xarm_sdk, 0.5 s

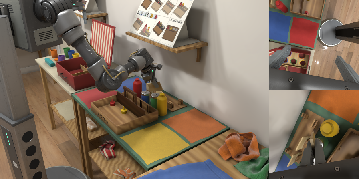R 516 -466 176, 45 -20 -87, -83 -43 -34, 5. L 372 16 494, -5 -17 -98, -95 30 0, 110. Base. Camera -640 -1296 842, 68 59 -44, 64 -77 -3
right.set_servo_cartesian([516.3, -465.9, 176.0, -158.8, -21.2, -70.5])
right.set_gripper_position(40)
left.set_servo_cartesian([371.5, 16.3, 494.3, 179.9, -10.1, -107.5])
left.set_gripper_position(850)
base.move(0.0, 0.0, 0.0)

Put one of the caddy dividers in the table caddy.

right.set_servo_cartesian([494.4, -456.4, 169.9, -169.7, -20.7, -47.2])
right.set_gripper_position(0)
left.set_servo_cartesian([371.4, 15.9, 494.1, 180.0, -10.0, -107.6])
